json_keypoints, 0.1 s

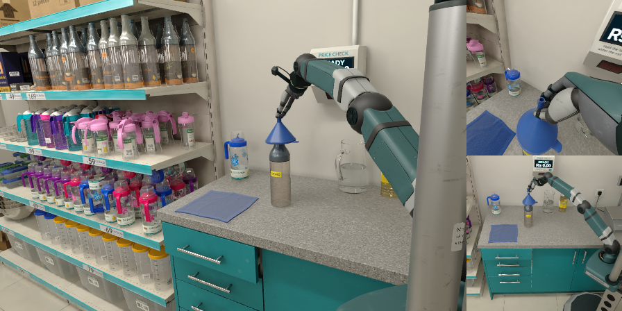R 835 53 1268, 29 43 -85, 84 -55 1, 10, tips 15 34 125, 21 58 125, 4 59 125. Camera -354 455 1449, 95 -17 -26, -20 -98 -6
{"arm": {"points": [800.0, 1.0, 1369.9, 822.4, 61.1, 1267.4, 847.4, 44.8, 1267.7], "thumb": [15.3, 33.6, 124.6], "index": [20.8, 58.3, 125.4], "middle": [3.9, 58.6, 125.2]}}

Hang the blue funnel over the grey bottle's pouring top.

{"arm": {"points": [800.1, 1.0, 1368.1, 822.9, 60.7, 1265.4, 847.4, 44.6, 1265.7], "thumb": [15.3, 32.6, 124.6], "index": [20.8, 59.3, 125.4], "middle": [3.9, 59.6, 125.2]}}
